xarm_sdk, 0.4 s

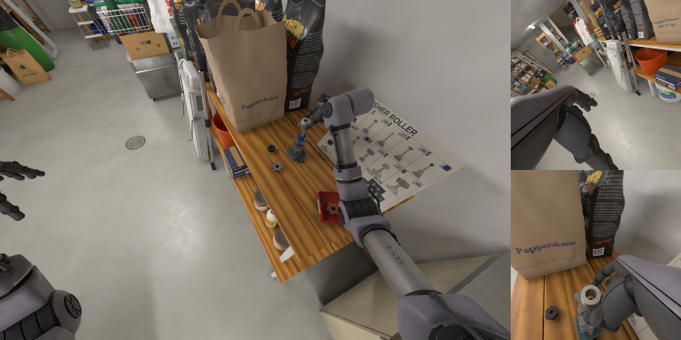R 661 -421 207, 22 41 -88, 79 -60 -8, 22, tips 14 21 124, 23 71 125, 5 45 63, -12 43 56, -28 40 51. L 592 425 310, 0 0 -100, -100 0 0, 96, tips 15 12 123, 26 -105 124, 5 -106 125, -16 -106 122, -40 -102 103. Base. Camera 226 -25 682, 52 -20 -83, -36 -93 0
right.set_servo_cartesian([660.9, -420.9, 207.1, -174.6, -27.6, 50.4])
right.set_gripper_position(195)
right.move_thumb(14.1, 21.0, 124.1)
right.move_index(22.7, 71.2, 125.4)
right.move_middle(5.0, 44.7, 62.8)
right.move_ring(-11.8, 43.2, 55.6)
right.move_little(-27.7, 40.0, 50.9)
left.set_servo_cartesian([592.4, 424.6, 310.5, -180.0, 0.0, -90.0])
left.set_gripper_position(850)
left.move_thumb(15.0, 12.0, 123.1)
left.move_index(25.9, -105.4, 124.4)
left.move_middle(5.0, -106.2, 125.3)
left.move_ring(-16.1, -106.3, 121.7)
left.move_little(-39.7, -102.0, 103.2)
base.move(0.0, 0.0, 0.0)

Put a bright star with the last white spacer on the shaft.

right.set_servo_cartesian([661.3, -420.9, 182.0, -174.7, -27.6, 50.4])
right.set_gripper_position(65)
right.move_thumb(19.6, 49.0, 116.0)
right.move_index(20.7, 44.3, 115.4)
right.move_middle(5.0, 44.7, 62.7)
right.move_ring(-11.6, 42.7, 55.8)
right.move_little(-27.4, 39.7, 50.9)
left.set_servo_cartesian([592.3, 424.6, 310.2, -180.0, 0.0, -90.0])
base.move(0.0, 0.1, 0.0)
